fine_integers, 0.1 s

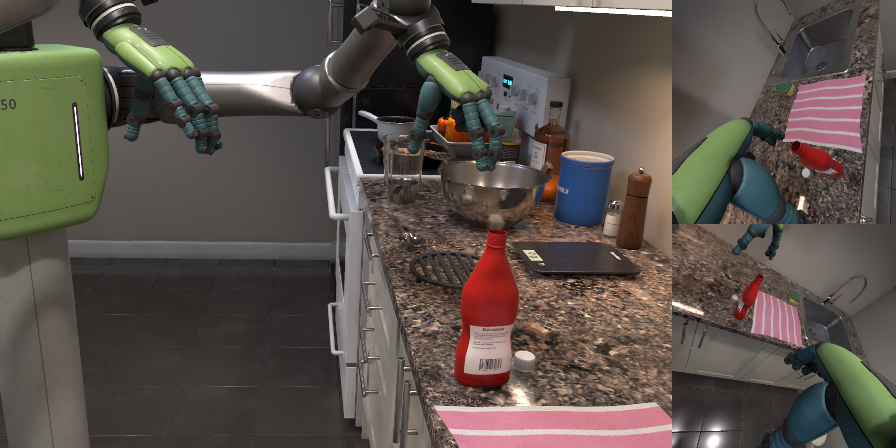R 494 0 341, 0 0 -100, 93 37 0, 96, tips 15 -12 123, 21 106 124, 4 106 125, -13 107 122, -28 104 102. L 709 292 315, 0 0 -100, -100 3 0, 96, tips 15 12 123, 23 -106 124, 6 -106 125, -10 -39 70, -22 -38 63. Camera 1197 -466 510, -64 70 -32, 73 68 3
49418,-15,34136,-17608,-26004,-9,9600,1492,-1201,12307,2112,10563,12425,394,10631,12533,-1256,10666,12163,-2816,10434,10224,70935,29200,31501,-21908,22514,66,9600,1507,1232,12298,2324,-10552,12430,592,-10618,12530,-973,-3925,7034,-2162,-3815,6302

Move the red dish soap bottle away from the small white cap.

49417,-13,34141,-17605,-26008,-11,9600,1492,-1200,12307,2112,10562,12425,393,10631,12533,-1256,10666,12164,-2816,10434,10224,71458,29222,31351,-21907,22516,67,8868,1507,382,12398,2382,-9393,12535,592,-9718,12530,-977,-4033,6622,-2140,-3868,5919
